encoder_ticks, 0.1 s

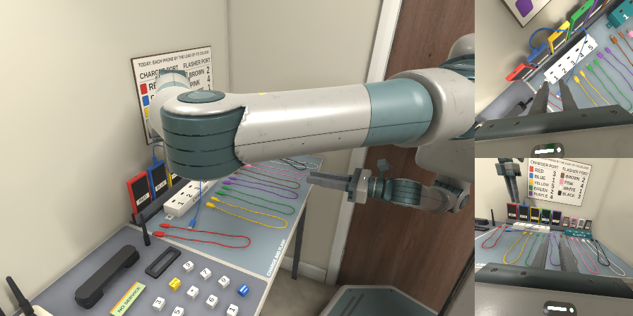R joints -4 5 -77 123 -73 -67 -123, 372 133 113, 96 27 -10, 28 -96 1, 26. L joints 90 68 -91 98 -95 76 18, 637 472 184, 25 -5 -97, -23 -97 -1, 27. Torso joints 726. Base. Camera 7 814 569, 64 -61 -46, -69 -72 -1
2007,2104,1166,3449,1218,1289,644,26,3073,2816,1015,3162,963,2908,2248,27,726,0,0,2048

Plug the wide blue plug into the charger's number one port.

2007,2104,1166,3449,1218,1289,644,26,3085,2748,988,3078,1023,3055,2041,27,726,0,0,2048
